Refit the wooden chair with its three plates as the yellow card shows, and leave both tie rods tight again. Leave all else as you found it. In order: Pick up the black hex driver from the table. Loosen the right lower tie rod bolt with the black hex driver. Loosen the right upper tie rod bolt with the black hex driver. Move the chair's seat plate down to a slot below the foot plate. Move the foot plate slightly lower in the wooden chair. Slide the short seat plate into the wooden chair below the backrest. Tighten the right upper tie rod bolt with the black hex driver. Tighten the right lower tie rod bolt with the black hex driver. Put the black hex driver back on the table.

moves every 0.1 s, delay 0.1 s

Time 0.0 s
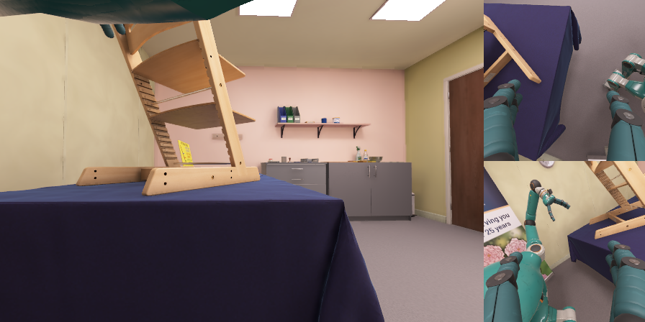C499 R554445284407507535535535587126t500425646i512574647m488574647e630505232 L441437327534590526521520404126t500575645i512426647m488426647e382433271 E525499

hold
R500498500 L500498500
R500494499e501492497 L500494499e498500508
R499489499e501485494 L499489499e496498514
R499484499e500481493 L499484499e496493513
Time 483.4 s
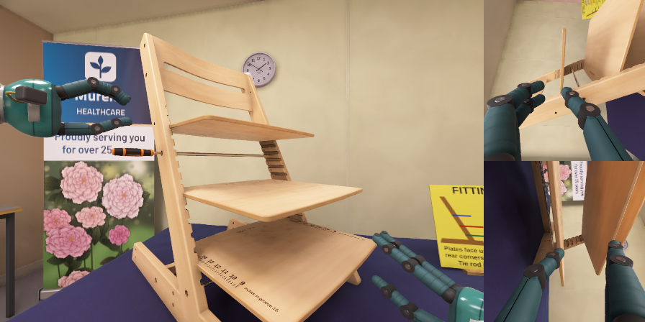C500 R564556340453498588501400498067t500492653i512575648m488575648e620538221 L440479347573500568500600501024t500504652i512462647m488462647e373456240 E497500

R501511500
hold
R500501501
hold
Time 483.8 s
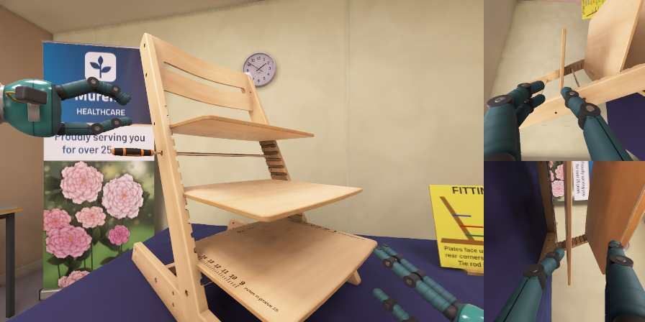C500 R564561340453499588501400499067t500492653i512575648m488575648e619538223 L440479347573500568500600501024t500504652i512462647m488462647e373456240 E497500

R500500500
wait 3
L500500501
hold
hold
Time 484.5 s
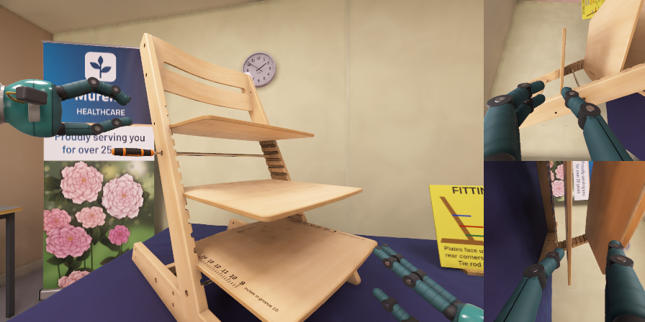C500 R564561340453499588501400499067t500492653i512575648m488575648e619538223 L440479348573500568500600501024t500504652i512462647m488462647e373456240 E497500

hold
Rt500497502
Rt500481503i500502499m500501499
Rt500458501i500500499m500500499
Rt500445494i500499499m500499499
Rt500450490i500500499m500501498
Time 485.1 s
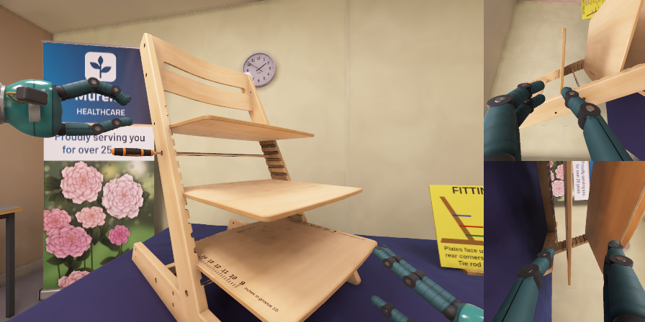C500 R564561340453499588501400499090t500466656i512574648m488572649e619538223 L440479348573500568500600501024t500504652i512462647m488462647e373456240 E497500

Ri500502498m500503497
Ri500504497
Ri500503497
hold
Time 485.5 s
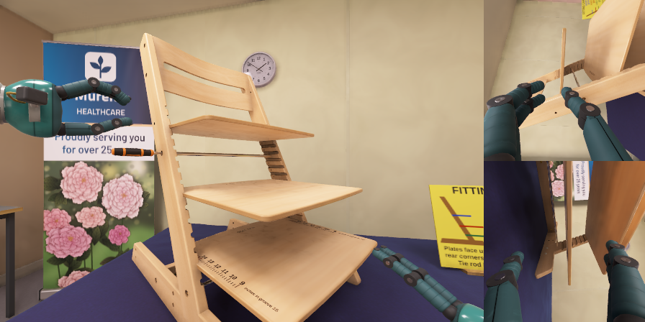C500 R564561340453499588501400499126t500426646i512572648m488572648e619538223 L440479348573500568500600501024t500504652i512462647m488462647e373456240 E497500

R499500501t500507500i500494499m500494499
R497499503t500512499i500489499m500489499
R493497506t500511499m500489499
R489494510t500509499i500490499m500490499
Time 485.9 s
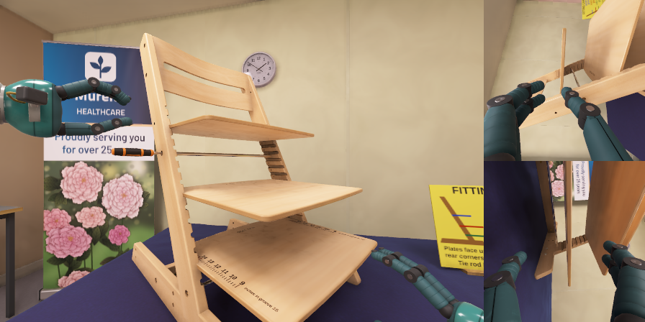C500 R563560341453499588500400499113t500434646i512565647m488565647e619538223 L440479348573500568500600501024t500504652i512462647m488462647e373456240 E497500

R487493513t500507500i500489500m500488500
R486494515t500506500i500488500m500487500
R486495516500500501500t500505500i500488500m500487500
R487496517t500506500i500488500m500488500
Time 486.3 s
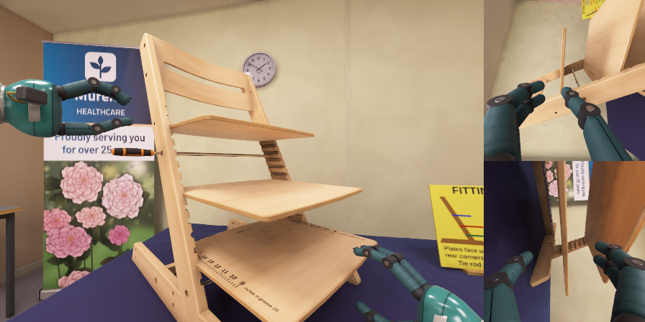C500 R557558347453499588501400499092t500443646i512552647m488551646e615541228 L440479348573500568500600501024t500504652i512462647m488462647e373456240 E497500

R489498515t500507500i500488500m500487500
R492499513t500508500i500488500m500488500
R494500511t500509500i500488500m500488500
R496500508t500509500i500488500m500488500
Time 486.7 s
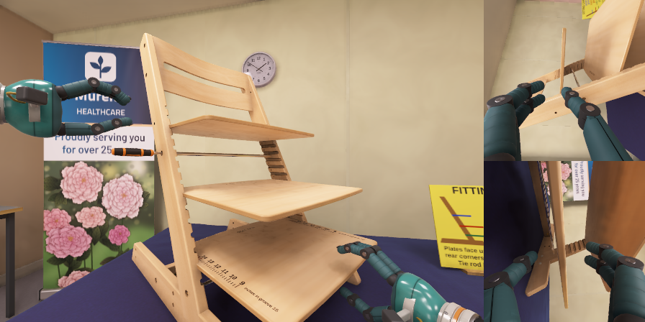C500 R553557353453498588501400499070t500451646i512539647m488537646e610542234 L440479348573500568500600501024t500504652i512462647m488462647e373456240 E497500

R498500504t500509500i500488500m500489500
Rt500509500i500495500m500495500
Rt500512500i500495500m500496500
Rt500512500i500497500
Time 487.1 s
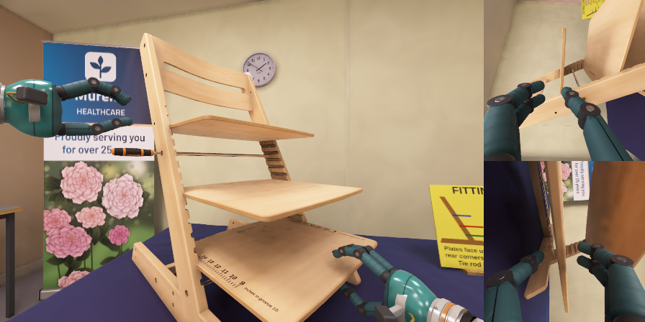C500 R552557355453498588501400499049t500461646i512528647m488527646e609542236 L440479348573500568500600501024t500504652i512462647m488462647e373456240 E497500

Rt500505500i500499500m500499500
Rt500508498i500492498m500492498
Rt500503500i500498500m500499500
Rt500505500i500495500m500496500
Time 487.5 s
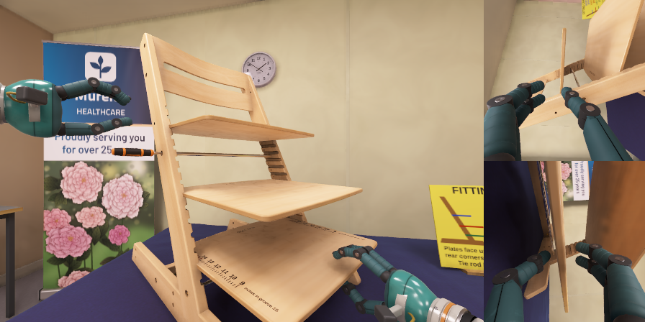C500 R552557354453498588501400499035t500471645i512523646m488523646e609542236 L440479348573500568500600501024t500504652i512462647m488462647e373456240 E497500

Rt500503501i500497501m500497501
Rt500504500i500496500
Rt500505500i500495500m500496500
Rt500505500i500495500m500495500
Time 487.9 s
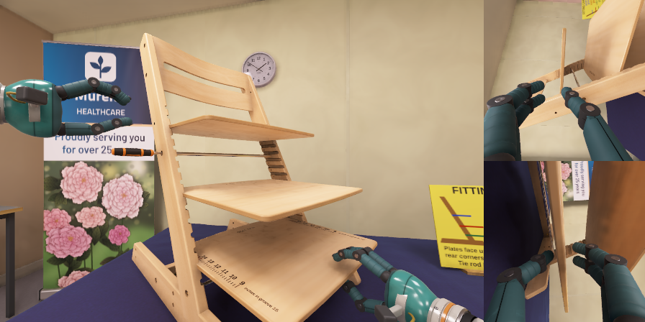C500 R552557354453498588501400499027t500476645i512520647m488520647e609542236 L440479348573500568500600501024t500504652i512462647m488462647e373456240 E497500

Rt500505500i500495500m500495500
Rt500505500i500495500m500496500
Rt500505500i500495500m500495500
Rt500505500i500495500m500495500
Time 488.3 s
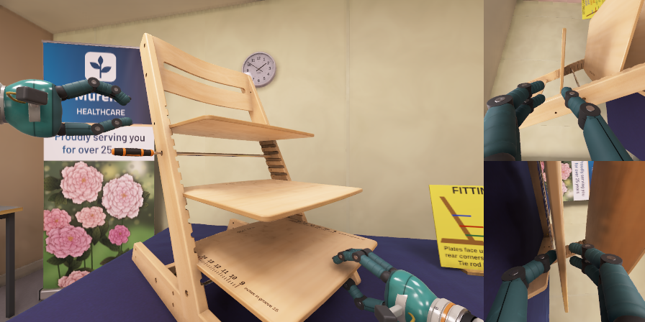C500 R552557354453498588501400499016t500482645i512514647m488515646e609542236 L440479348573500568500600501024t500504652i512462647m488462647e373456240 E497500

Rt500505500i500495500m500495500
Rt500499500i500495500m500495500
Rt500499500i500495500m500495500
Ri500495500m500495500
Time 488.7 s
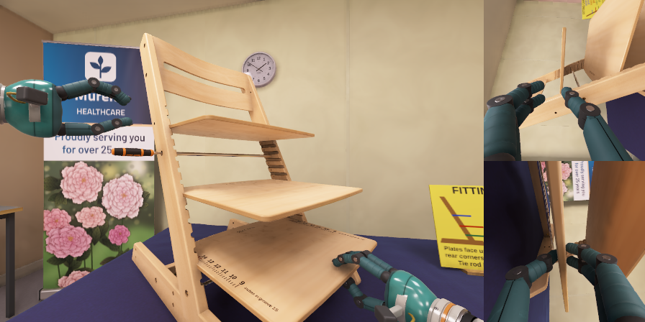C500 R552557354453498588501400499009t500484646i512509647m488510647e609542236 L440479348573500568500600501024t500504652i512462647m488462647e373456240 E497500

Rt500502499i500499499
Rt500516493i500490495m500491495
Rt500528486i500481490m500482490
Rt500534480i500475485m500476485
Rt500531481
Rt500531481i500474486m500475486
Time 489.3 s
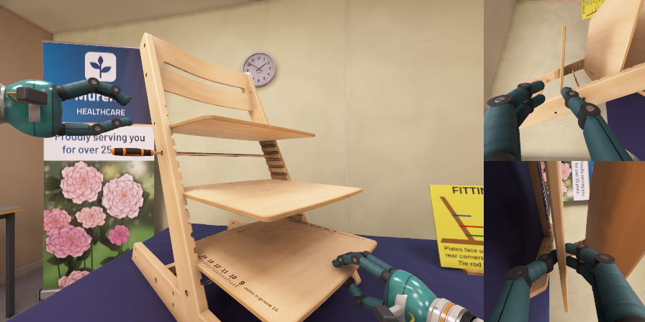C500 R552557354453498588501400499003t500486645i512507646m488507646e609542236 L440479348573500568500600501024t500504652i512462647m488462647e373456240 E497500

Ri500475486
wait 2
R501500500
hold
R502500498
R503500497
R504500496
R504499496
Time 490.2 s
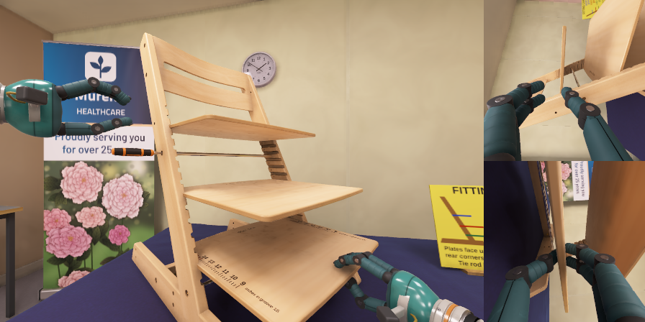C500 R552557354453498588501400499003t500486645i512507646m488507646e610542236 L440479348573500568500600501024t500504652i512462647m488462647e374456240 E497500

R503500497
R502500497
hold
R501499499
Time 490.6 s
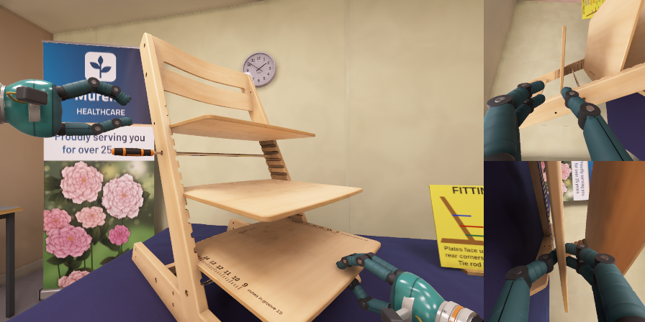C500 R553557353453498588501400499003t500486645i512507646m488507646e611541234 L440479348573500568500600501024t500504652i512462647m488462647e373456240 E497500

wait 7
Rt500516493i500487494m500487494
Rt500499500i500499500m500499500
Rt500499500i500501500m500501500
Rt500498500i500503500m500503500
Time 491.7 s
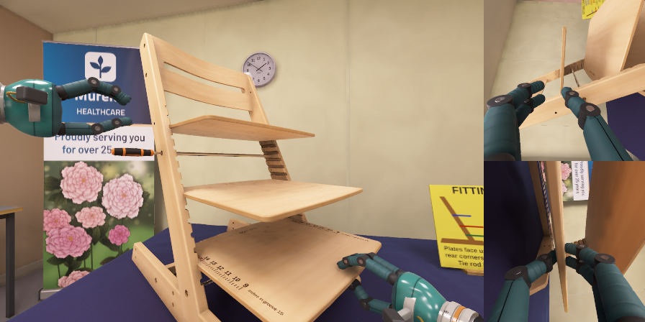C500 R553557353453498588501400499006t500484645i512507646m488507646e611541234 L440479348573500568500600501024t500504652i512462647m488462647e373456240 E497500

R500500500t500498500i500504500m500504500
Rt500493500i500512500m500512500
Rt500486499i500517500m500517500
hold
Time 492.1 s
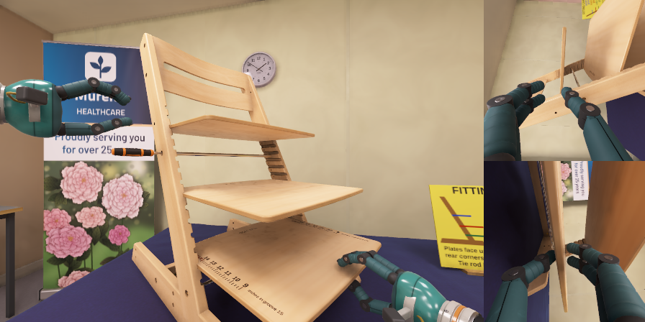C500 R554557353453498588501400499018t500479645i512514646m488514646e611541234 L440479348573500568500600501024t500504652i512462647m488462647e373456240 E497500

Rt500494500
Rt500501500
hold
hold
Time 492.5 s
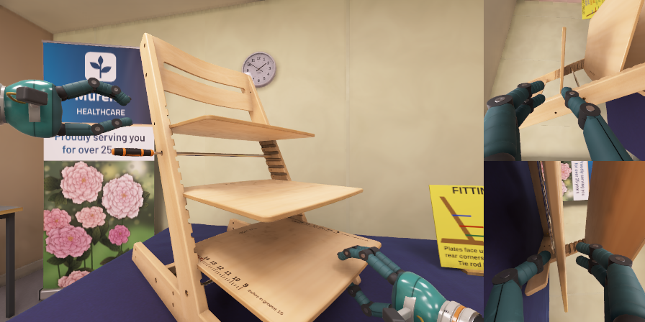C500 R554557353453498588501400499038t500471645i512526646m488526646e611541234 L440479348573500568500600501024t500504652i512462647m488462647e373456240 E497500

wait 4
R500501500
hold
R500500500
hold
hold
R502500497
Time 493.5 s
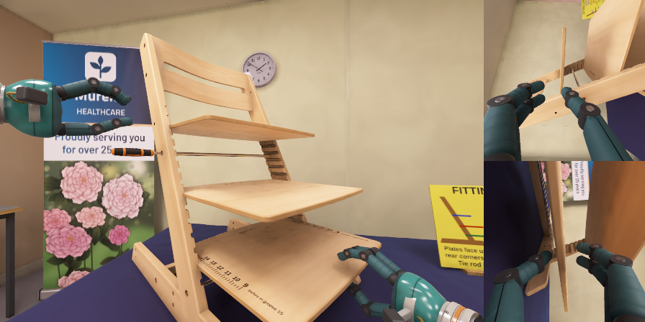C500 R554557353453498588501400499037t500472645i512526646m488526646e611541234 L440479348573500568500600501024t500504652i512462647m488462647e373456240 E497500

R504500492
R507500486
R510499481
R512495478
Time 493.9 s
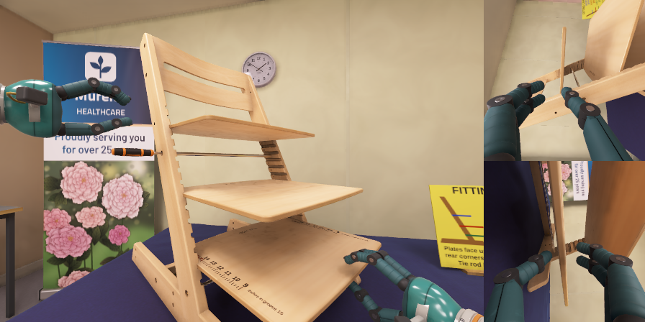C500 R556557348453498588501400499037t500472645i512526646m488526646e613541231 L440479348573500568500600501024t500504652i512462647m488462647e373456240 E497500

R511489478
R508478483
R504468490
R499460498
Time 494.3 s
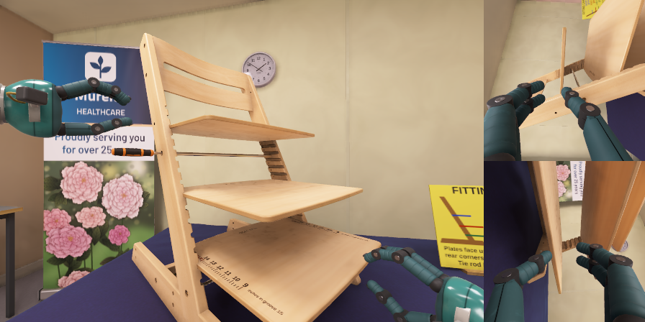C500 R560550340453498588501400499037t500472645i512526646m488526646e617540222 L440479348573500568500600501024t500504652i512462647m488462647e373456240 E497500

R494456505
R489456510
R487459514e485508519
R486466518e483508524
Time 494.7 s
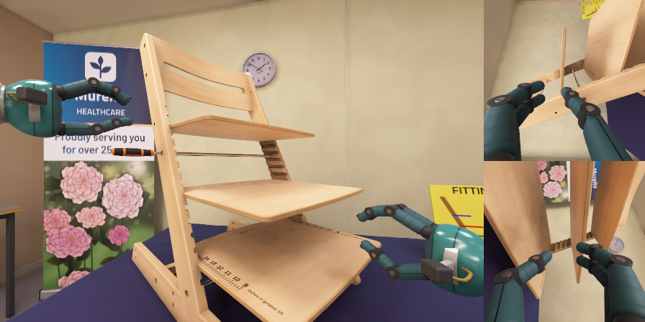C500 R557531343453498588501400499037t500472645i512526646m488526646e616541223 L440479348573500568500600501024t500504652i512462647m488462647e373456240 E497500

R485474520e483505527
R486484521e485503526
R487491521e486500523
R489498520e488499520
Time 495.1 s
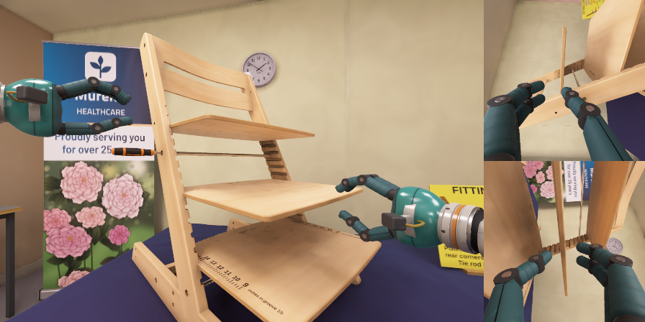C500 R551521351453498588501400499037t500472645i512526646m488526646e609543233 L440478348573500568500600501024t500504652i512462647m488462647e373456240 E497500

R491498518e490498517
R493501515e492499514
R494499512
R496500508
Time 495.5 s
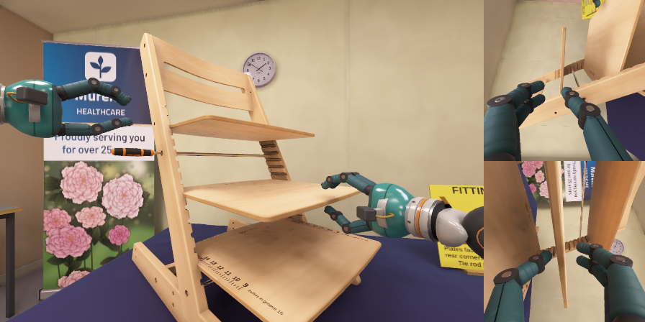C500 R547521359453498588501400499037t500472645i512526646m488526646e605542241 L440479348573500568500600501024t500504652i512462647m488462647e373456240 E497500

R498499505
R499501502
hold
R500500500
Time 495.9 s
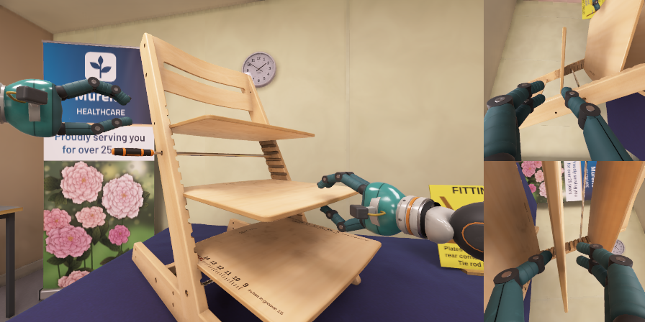C500 R546521361453498588501400499037t500472645i512526646m488526646e603542244 L440479348573500568500600501024t500504652i512462647m488462647e373456240 E497500

hold
Rt500503500i500496500m500497500
Rm500496500
Rt500504500i500496500m500496500
Rt500504500i500496500m500496500
Ri500496500m500496500
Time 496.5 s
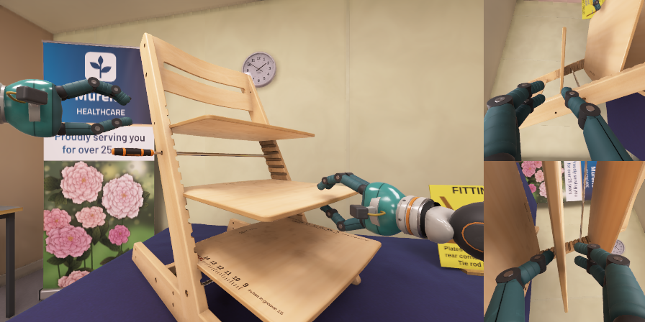C500 R546521361453498588501400499030t500476645i512522646m488523646e603542244 L440479348573500568500600501024t500504652i512462647m488462647e373456240 E497500

Rt500504500i500496500m500496500
Ri500496500m500496500
Rt500504500i500496500m500496500
Ri500496500m500496500
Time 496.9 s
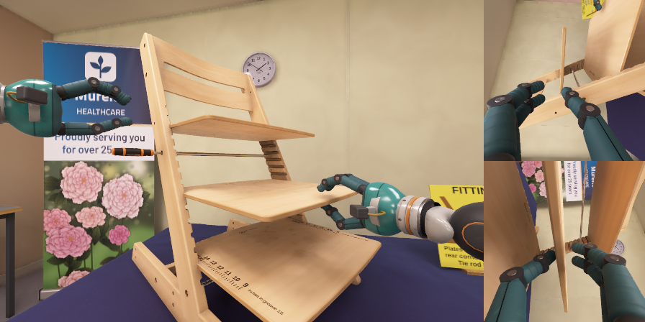C500 R546521361453498588501400499021t500480645i512518646m488518646e603542244 L440479348573500568500600501024t500504652i512462647m488462647e373456240 E497500

Rt500503500i500496500m500496500
Rt500503500i500496500m500496500
Rt500504500i500496500m500496500
Rt500498500i500496500m500496500
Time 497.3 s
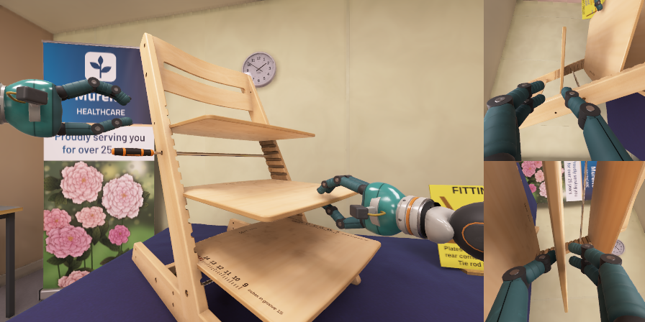C500 R546521361453498588501400499014t500483645i512513646m488514646e603542244 L440479348573500568500600501024t500504652i512462647m488462647e373456240 E497500

Ri500496500m500496500
Rt500498500i500496500m500496500
Ri500496500m500496500
Rt500499500i500495500m500496500
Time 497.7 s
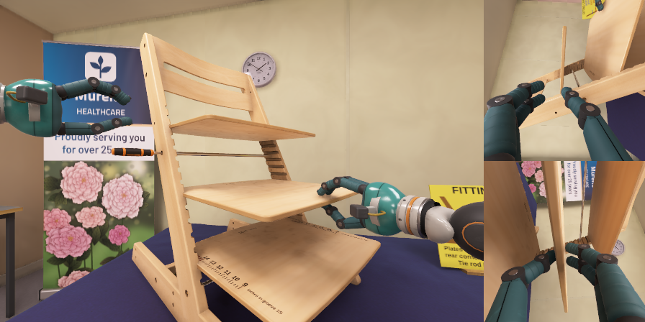C500 R546521361453498588501400499011t500481645i512509646m488509646e603542244 L440478348573500568500600501024t500504652i512462647m488462647e373456240 E497500

Ri500495500m500496500
Rt500503499i500498499m500498499
Rt500514495i500491495m500491495
Rt500525488i500483490m500483490
Rt500531482i500476485m500477486
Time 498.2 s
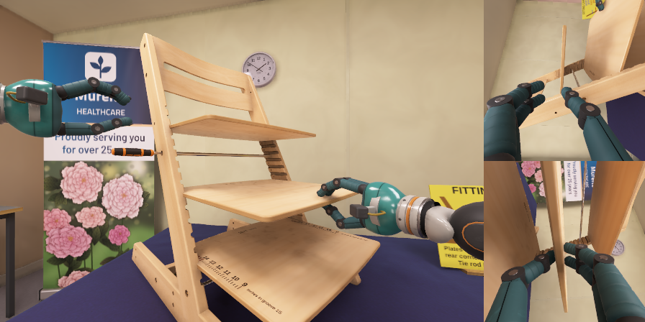C500 R546521361453498588501400499007t500483645i512506646m488506646e603542244 L440479348573500568500600501024t500504652i512462647m488462647e373456240 E497500

Rt500529483
Rt500529484i500476486m500477487
hold
hold
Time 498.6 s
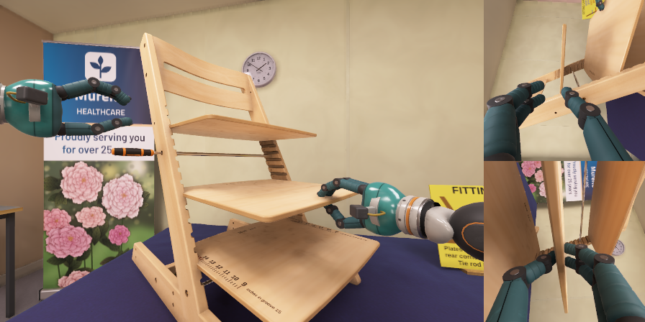C500 R546521361453498588501400499004t500485644i512505645m488505645e603542244 L440479348573500568500600501024t500504652i512462647m488462647e373456240 E497500

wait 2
R499500501
R498500502
R497500503
R497500503
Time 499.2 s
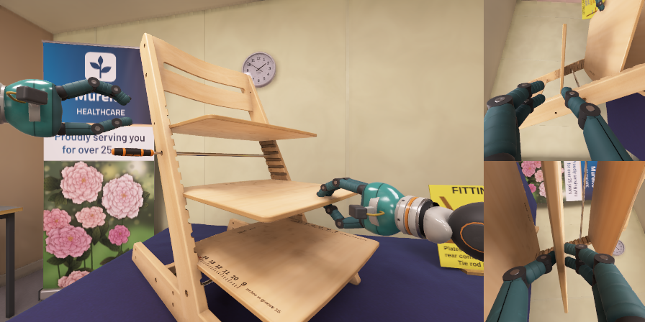C500 R546521361453498588501400499003t500485644i512505645m488505645e603542244 L440478348573500568500600501024t500504652i512462647m488462647e373456240 E497500

R496500504
hold
R497500503
hold
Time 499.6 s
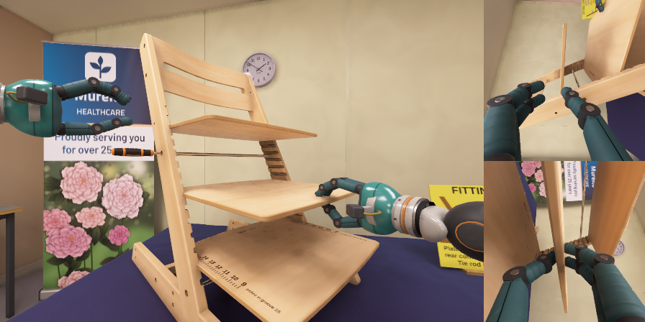C500 R545521362453498588501400499003t500485644i512505645m488505645e602542245 L440478348573500568500600501024t500504652i512462647m488462647e373456240 E497500

hold
hold
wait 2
R499500501
R499500501
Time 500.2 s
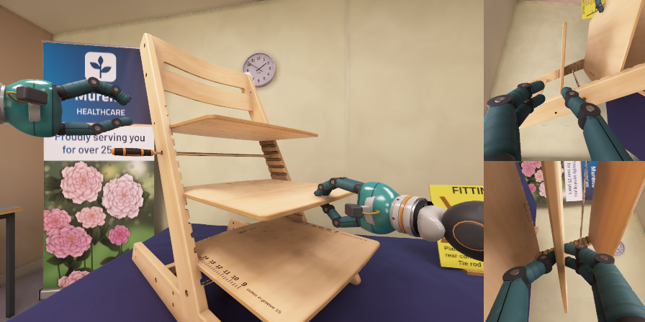C500 R545521362453498588501400499003t500485644i512505645m488505645e602542245 L440479348573500568500600501024t500504652i512462647m488462647e373456240 E497500

R499500501
R499500501
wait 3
Rt500515493i500488494m500488494
Rt500500499i500499500m500499500
Rt500499500i500501500m500501500
Rt500498500i500503500m500503500
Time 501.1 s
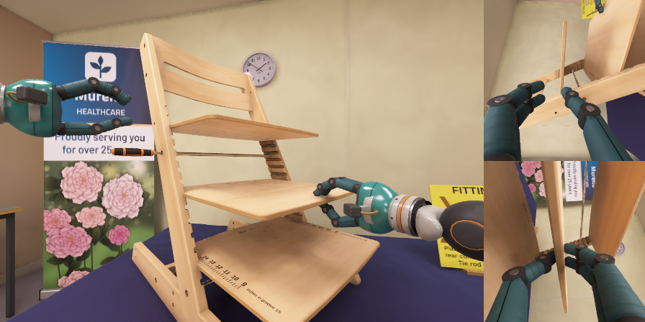C500 R544521363453498588501400499006t500483644i512506646m488506645e602542246 L440479348573500568500600501024t500504652i512462647m488462647e373456240 E497500

Rt500497500i500504500m500504500
Rt500492500i500513500m500513500
Rt500487501i500518501m500517501
R500500500t500491501i500515501
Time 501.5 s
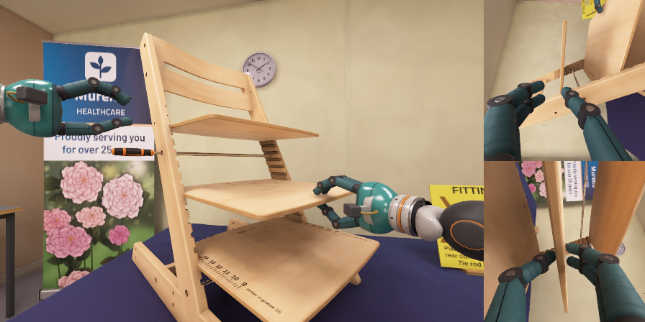C500 R544521363453498588501400499018t500478644i512513646m488513645e602542246 L440479348573500568500600501024t500504652i512462647m488462647e373456240 E497500

Rt500497501
Rm500504500
Rm500502500
Ri500501500
hold
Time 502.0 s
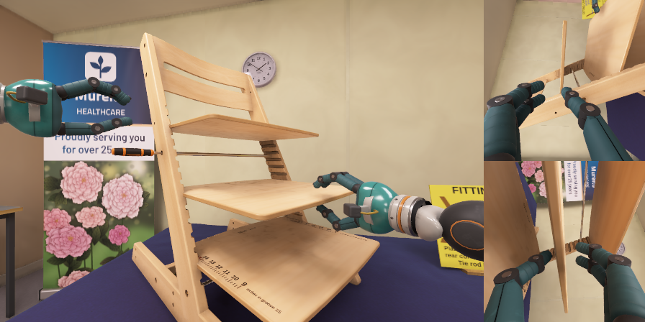C500 R544521363453498588501400499036t500472645i512525647m488526646e602542246 L440479348573500568500600501024t500504652i512462647m488462647e373456240 E497500

hold
R502500496
R505500490
R510501482
R513500475
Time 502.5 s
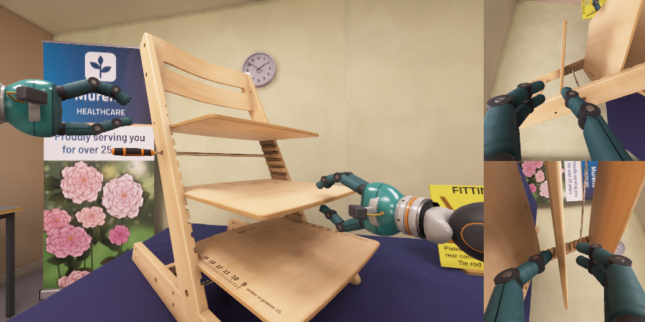C500 R546521360453498588501400499036t500473645i512526647m488526646e603543244 L440479348573500568500600501024t500504652i512462647m488462647e373456240 E497500

R514500473
R513500474
R510500480
R506500487
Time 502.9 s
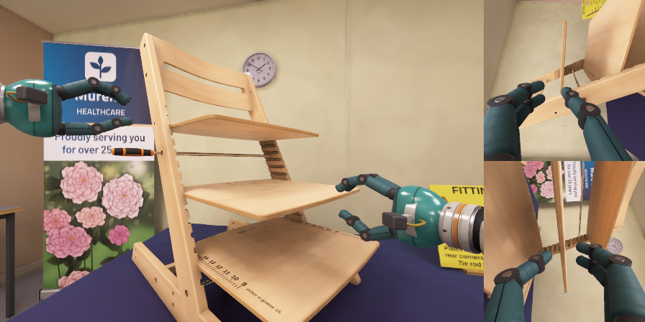C500 R552521348453498588501400499036t500473645i512526647m488526646e609544233 L440479348573500568500600501024t500504652i512462647m488462647e373456240 E497500

R503500494
hold
hold
R502501495 L498498498
R506500489 L496494495
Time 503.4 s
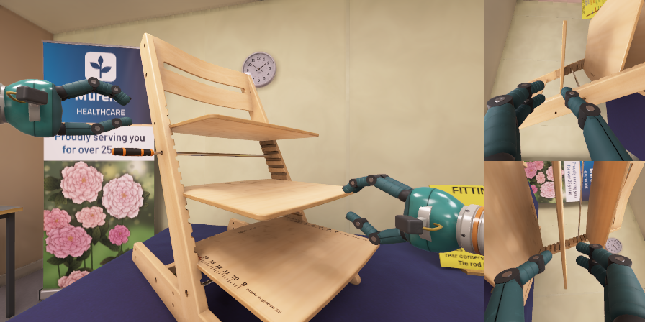C500 R553521346453498588501400499036t500473645i512526647m488526646e611544229 L440479348573500568500600501024t500504652i512462647m488462647e373456240 E497500

R510496481 L493490492
R512491477 L491487491
R511482477 L490486491
R509472481 L490486491
